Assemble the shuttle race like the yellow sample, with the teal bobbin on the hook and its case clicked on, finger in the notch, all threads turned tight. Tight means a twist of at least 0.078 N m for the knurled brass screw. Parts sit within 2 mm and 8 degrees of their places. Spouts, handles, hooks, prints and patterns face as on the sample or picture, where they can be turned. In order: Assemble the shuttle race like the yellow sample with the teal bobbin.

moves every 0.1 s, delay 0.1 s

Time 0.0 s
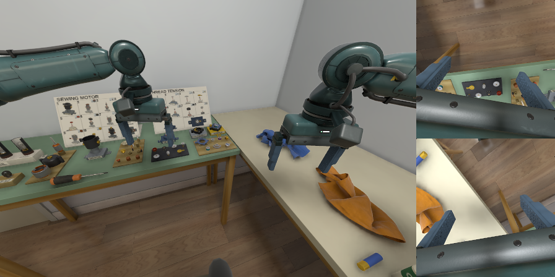C533 R555560315499600500400499506110e619518278 L460560339500600499400500506110e399516297

hold
B503501500
B511503500
B522506500
B534510500
B543513500
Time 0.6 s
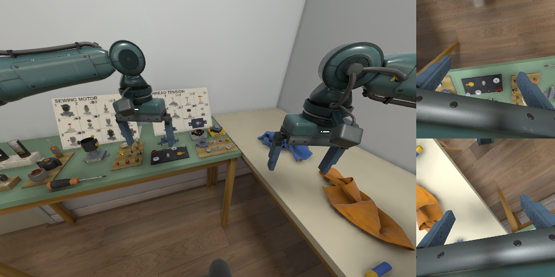C533 R555560315499600501400499506110e619518278 L460560339500600500400500506110e398516298

B551515500
B557517501
B563519501
B565519500
B564519500
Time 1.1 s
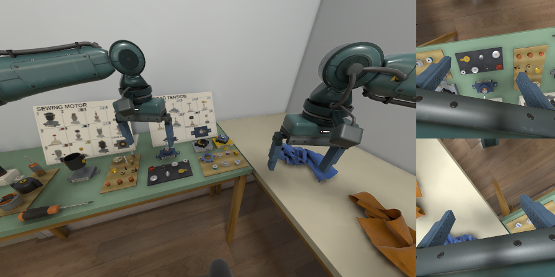C534 R555560315499600500400499506110e620518278 L460560338500600499400500506110e399516297

B563519500
B560518500
B554515500
B546513500
B536511500
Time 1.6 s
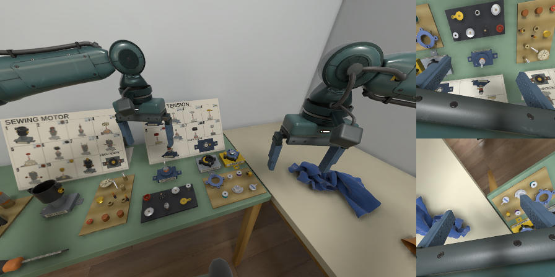C534 R555560315499600500400499506110e619518278 L460560338500600499400500506110e399516297

B527508500
B516505501
hold
hold
hold
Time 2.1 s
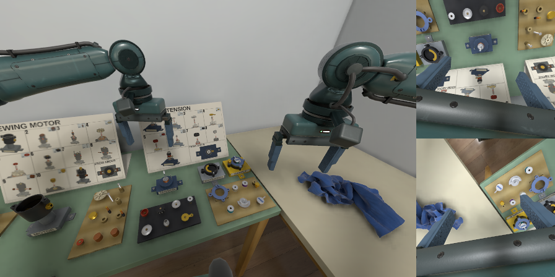C533 R555560315499600500400499506110e619518278 L460560339500600499400500506110e399516297

hold
hold
hold
R497504501500507500494 L499500500
R493508502500515500479 L498500500
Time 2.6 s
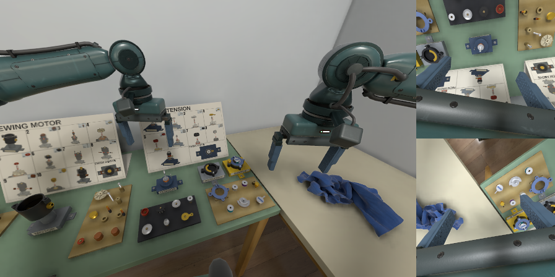C533 R554561315499600500400499510107e619518278 L460560339500600499400500506110e398516297

R488514503500525500500 L496500500
R485519504500535500474 L495500500
R482524504500542500500e488496512 L494500501
R480525505500545500474e485495514 L492500501
R479525505500546500500e484496515 L490500501
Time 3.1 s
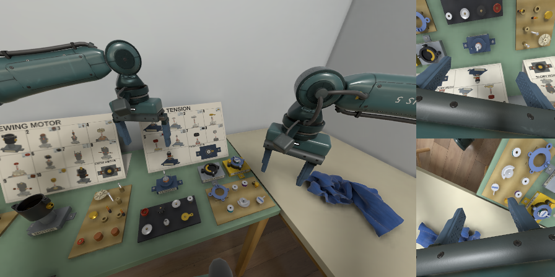C533 R547570317500600500421500561067e615517282 L457560339500600499400500506110e397516296

R479526506500547500479 L489500501
R479525506501547500500 L489500501
R479525506501547500500 L489500501
R480525505500547500500e479499516 L489500501
R481526505500546500500 L489500501
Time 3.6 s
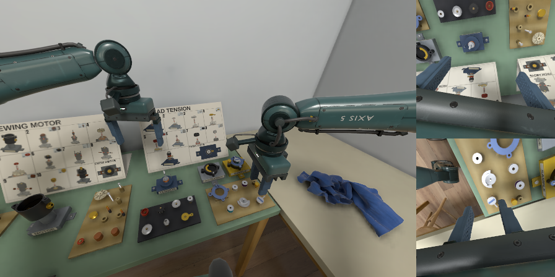C533 R535585320500600499502500600042e604517293 L451560339500600499400500506110e393518294

R485524504501542500500 L490500501
R490523502501537500500 L491500500
R495518501500528500500 L493500500
R498513501500519500500 L494500500
R500508500 L496500501
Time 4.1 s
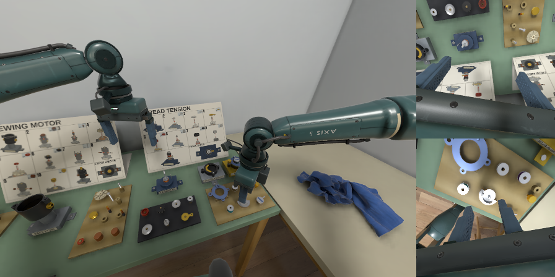C533 R530595322500600499558500582042e598519298 L446560339500600499400500506110e391519292

R500505500501503500500 L498500501
R500503500 L499500500
R500501500500500500500
hold
hold
R500506500500500500489
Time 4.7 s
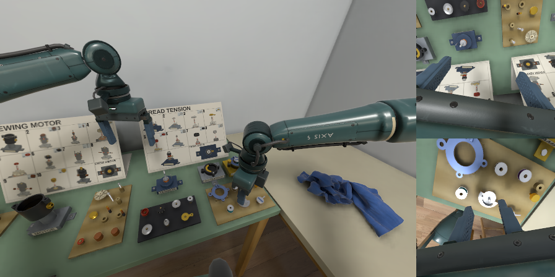C533 R530597322500600500560500580042e598519298 L446560339500600499400500506110e391519291

R500511500500500500487e498502502
R500514500
R500512501500499500496
R500511501
R500509500
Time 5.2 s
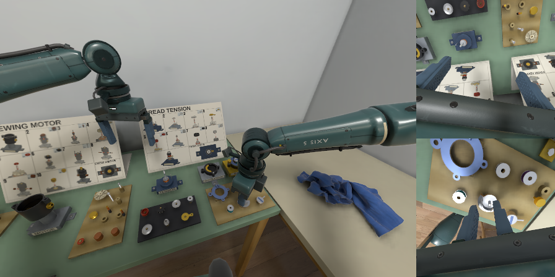C533 R530602322500600500559500581025e597521300 L446560339500600499400500506110e391519291

R500506500
R500503500
hold
hold
R500500500500500500486
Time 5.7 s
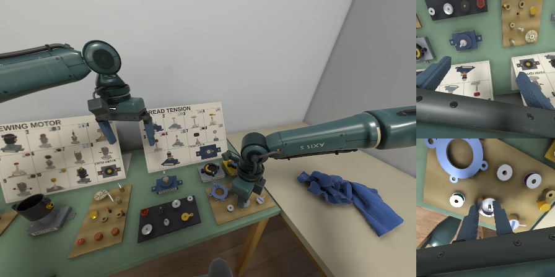C533 R530605322500600500559500581025e596522300 L446560339500600499400500506110e391519291

hold
hold
hold
hold
R500500500500500500493
R500500500500500500504
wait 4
R500493500
R499486501500496500500
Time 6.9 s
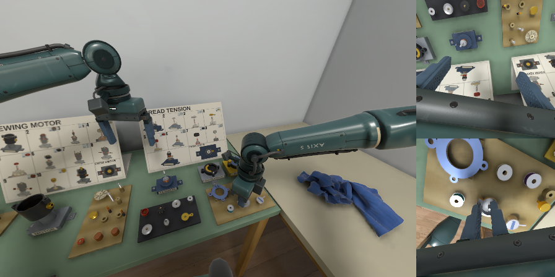C533 R530604322500600500559500581017e597522300 L446560339500600499400500506110e391519291

R496478506500482500500
R491475513500467500500
R483480523499456500500
R476488532499451500500
R473494536499450500500e469508516
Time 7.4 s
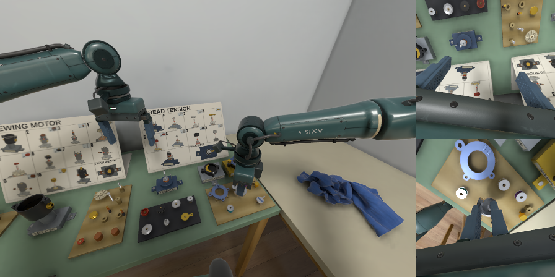C533 R525594329500600499513501599017e591522303 L446560340500600499400500506110e391519292

R473495536500450501500e469508514
R474495536500449501500
R475496535500450500500
R476498533501454500500
R479500528501460501500
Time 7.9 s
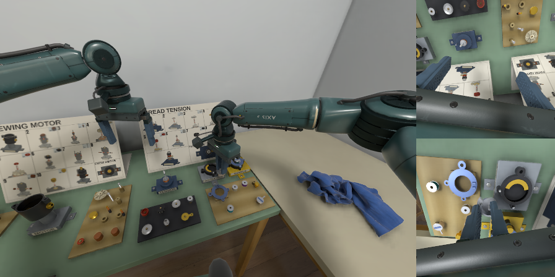C533 R511591348500600499429501571017e572528309 L446560339499600499400500506110e391519291

R486503519500471500500
R493507510500480500500
R498507504501490500500
R500506502
R500503500500500500500
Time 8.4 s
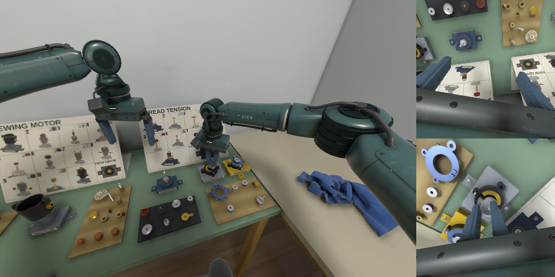C533 R506594355500600500408500538017e566531311 L446560339500600499400500506110e391519291

hold
R500500500
hold
hold
R501502500
R501504501500499500500
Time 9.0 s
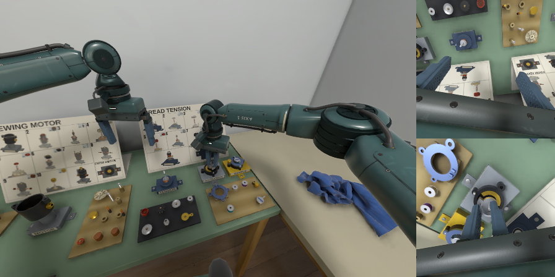C533 R506595355500600500408500538017e566532311 L446560339500600499400500506110e391519291

R501506501
R500505501
R500505500
R500504500
R500504500
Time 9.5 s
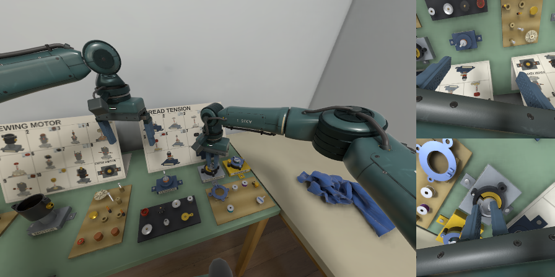C533 R506598355500600500407500538017e566533311 L446560339500600499400500506110e391519291

R500504500
R500504500
R500504499
R500500500
hold
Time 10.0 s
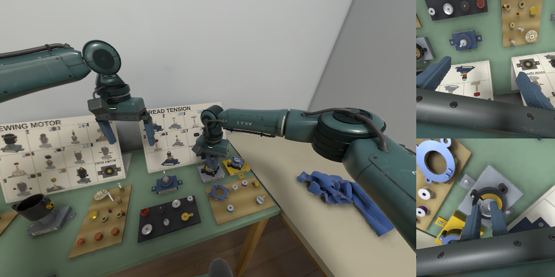C533 R506599355500600500407500538017e566534311 L446560340500600499400500506110e391519292

hold
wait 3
R500500499500500500510
R500500499500500500508
hold
hold
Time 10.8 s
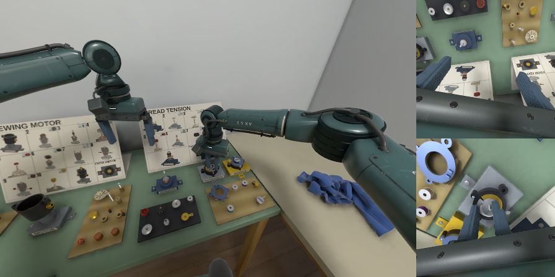C533 R506599355500600500407500538025e566534311 L446560339500600499400500506110e391519291

hold
hold
R500492500500501500500
R501485497500503500504
R505485483500510500500
R510489468500517500504
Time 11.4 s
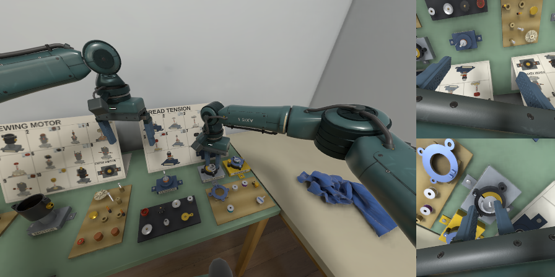C533 R507594352500600500410500544029e569531311 L446560339500600499400500506110e391519291

R513495456500522500500
R515500451500524500503
R516503449500525500500
R516503449500525500500e526488489
R514504453500523500500e523488489
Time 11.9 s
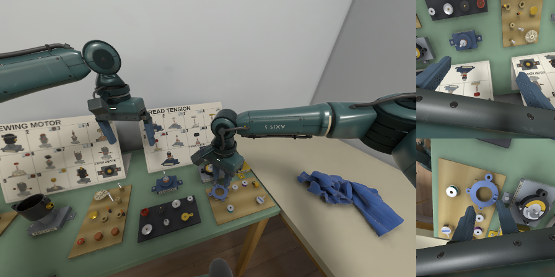C533 R515594327500600501436500577036e585525306 L446560339500600499400500506110e391519291

R512507460499520500500
R507511475499515500500
R503514489499510500500
R501512498500505500500
R500507500
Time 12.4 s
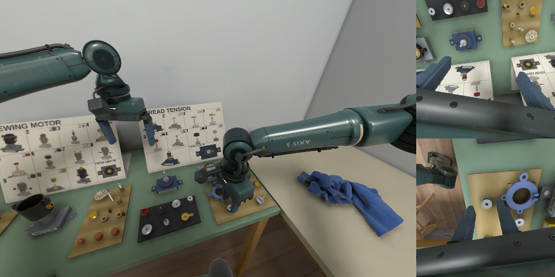C533 R518599316500600500457500590036e590525304 L446560339500600499400500506110e391519291

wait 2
R500500500
hold
R500501500500500500494
R500504500
R500508501499500500495
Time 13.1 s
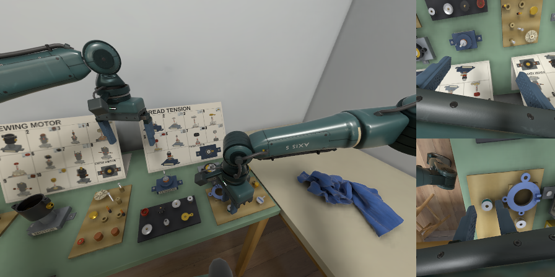C533 R518601316500600500457500590030e590525304 L446560339500600499400500506110e391519291

R500511501
R500512500
R500508500
R500504500
hold
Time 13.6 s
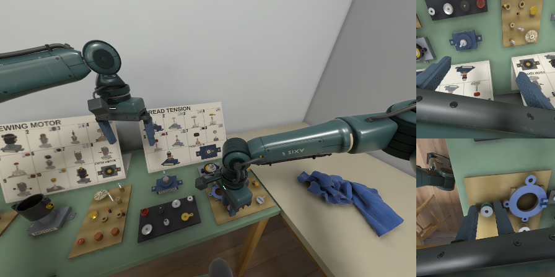C533 R518605316500600499457500590027e589528305 L446560339500600499400500506110e391519291

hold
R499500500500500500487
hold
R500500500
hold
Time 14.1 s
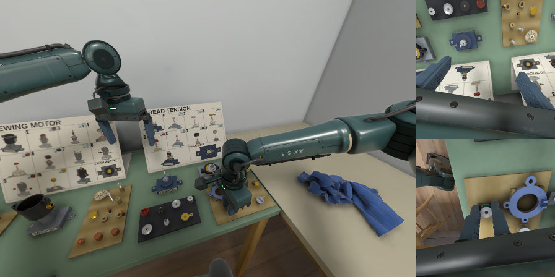C533 R518605316500600499457500590019e589528305 L446560339500600499400500506110e391519291

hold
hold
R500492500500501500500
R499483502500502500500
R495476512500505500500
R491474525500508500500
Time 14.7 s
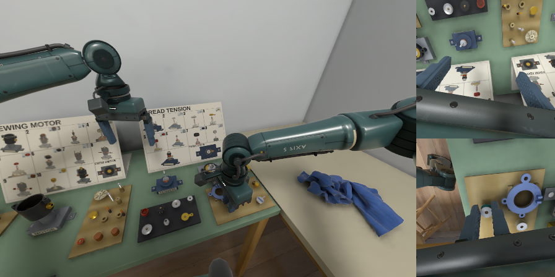C533 R517599318500600500460500592020e589525304 L446560340500600499400500506110e391519292

R485480538500511500500
R482488547500512499500e471497509
R480493552501512499500
R480493552501512500500
R482495547501511500500
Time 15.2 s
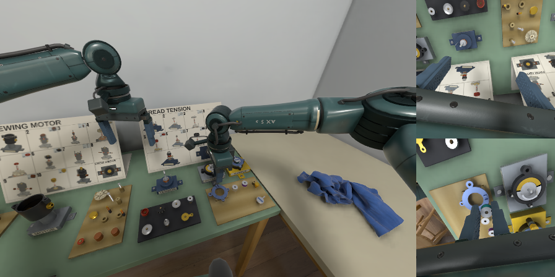C533 R509592339501600499478501598019e578524308 L446560339500600499400500506110e391519291

R484498541501510500500
R489503530501507500500
R494506518501504500500
R498507508501502500500
R499506503
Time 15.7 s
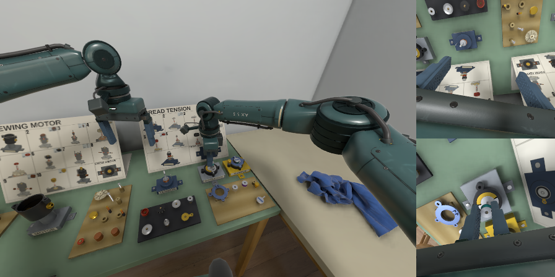C533 R503593355500600499491501600019e562529311 L446560339500600499400500506110e391519291

hold
R500502500
hold
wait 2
R500501500
R500502500
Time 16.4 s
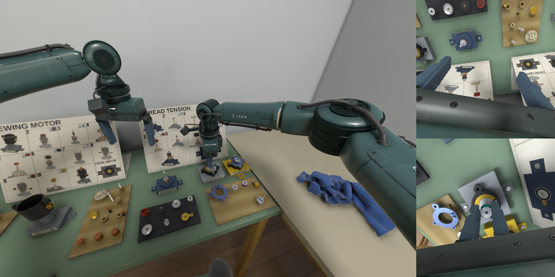C533 R503594356500600500492500600019e562530311 L446560339500600499400500506110e391519291

R500504500
R500504500
R499504499
R499504499
R500505500
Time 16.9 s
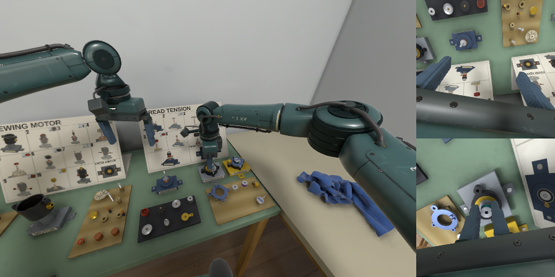C533 R503596355500600500492500600019e562531311 L446560339500600499400500506110e391519291

R501505500
R500505500
R500504500
R500503500
hold
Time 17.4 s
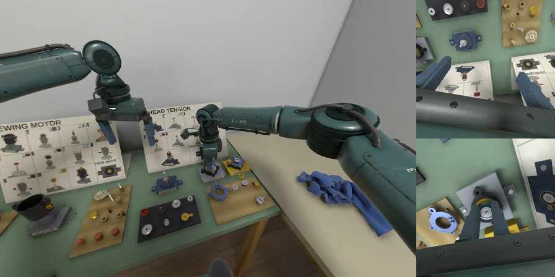C533 R503598356500600500492500600019e562532311 L446560340500600499400500506110e391519292

hold
R500500500
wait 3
R500500500500500500510
R500500500500500500508
hold
hold
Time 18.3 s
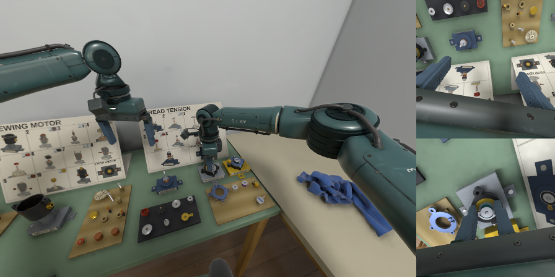C533 R503598355500600500492500600027e562532311 L446560339500600499400500506110e391519291

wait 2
R500494500500499500500
R501488498500496500521
R506487486500483500500
R511490472500469500540
R515496462500459501533
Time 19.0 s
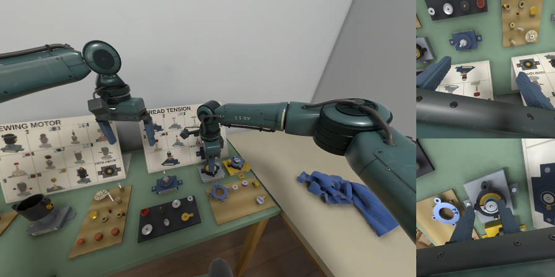C533 R504594351500600500475500597043e565530311 L446560339500600499400500506110e391519291

R515501458499456500500
R514505460499459500500
R512508466499464500500
R508512479499473500500
R503513492499482500500
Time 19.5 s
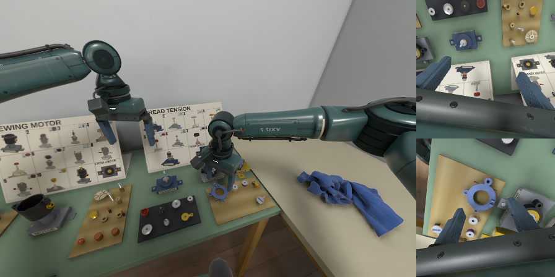C533 R512597332500600500415499553072e582529308 L446560340500600499400500506110e391519292

R501511498499491500500
R500507499
R500503500
hold
hold
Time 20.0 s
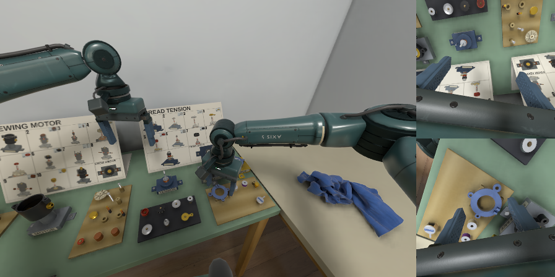C533 R512600331500600500411500546072e582531308 L446560339500600499400500506110e391519291

hold
R500504500500500500494
R500508501500499500492
R500511501
R499510500
R500507499
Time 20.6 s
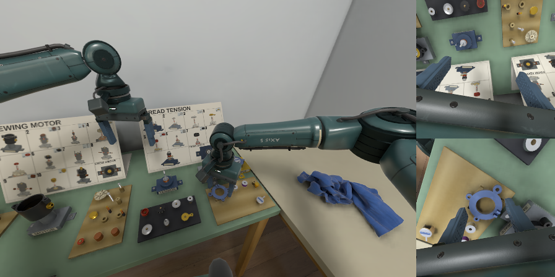C533 R512604331500600500411500546064e582533308 L446560339500600499400500506110e391519291

R500504500
hold
hold
R500500500500500499485
hold
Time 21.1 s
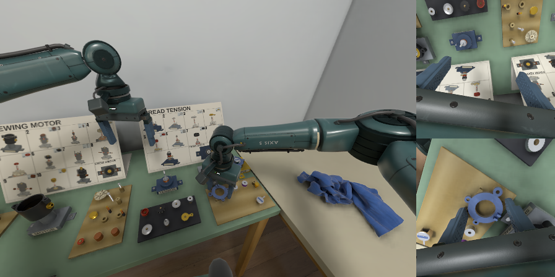C533 R512605331500600500411500546058e581534309 L446560339500600499400500506110e391519291

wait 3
R500500500500500500492
hold
hold
R500493500e500493499
R500484501
R498474507
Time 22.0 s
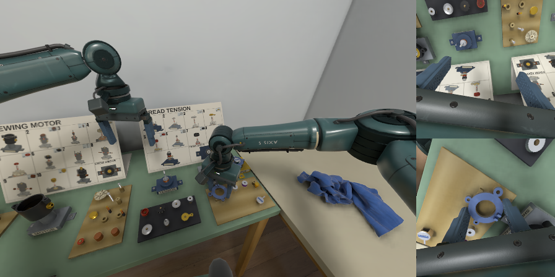C534 R512603331500600500411501546055e581531308 L446560339500600499400500506110e391519291

R496470515
R491478529
R487490541
R486498544
R488500538
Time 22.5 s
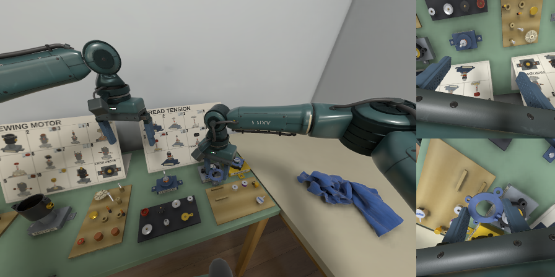C533 R508593343500600499411501546055e575529309 L446560339500600499400500506110e391519291

R491503527
R495506516
R498508507
R500506502
R500503500
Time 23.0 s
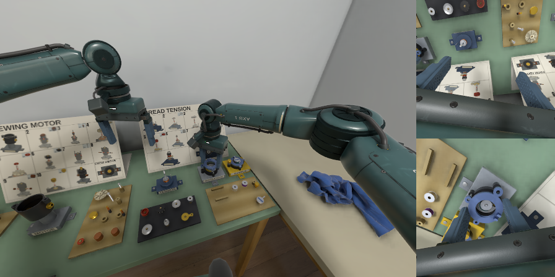C533 R504595355500600499411501546055e564533311 L446560339500600499400500506110e391519291

R500501500
hold
hold
R500500500
R501502501
R501503501
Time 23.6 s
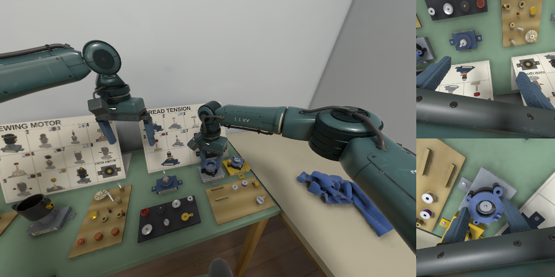C533 R504596356500600500411500546055e564534311 L446560339500600499400500506110e391519291

R500503500
R500503500
R500503500
R500504500
R500504500
